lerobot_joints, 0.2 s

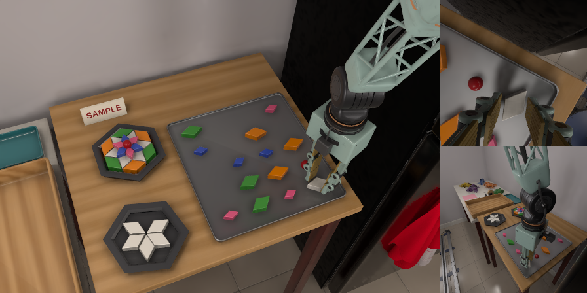R joints 17 38 120 0 22 52, 651 -192 40, 0 0 -100, -94 -35 0, 40. Torso joints 149. Camera 184 319 1026, 53 -25 -81, -38 -92 4
{"j1.pos": 17.2, "j2.pos": 38.2, "j3.pos": 120.4, "j4.pos": 0.2, "j5.pos": 21.6, "j6.pos": 52.4, "grip.pos": 23, "t1.pos": 148.8}

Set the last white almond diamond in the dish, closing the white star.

{"j1.pos": 17.2, "j2.pos": 38.3, "j3.pos": 120.6, "j4.pos": 0.2, "j5.pos": 20.9, "j6.pos": 52.3, "grip.pos": 23, "t1.pos": 148.9}
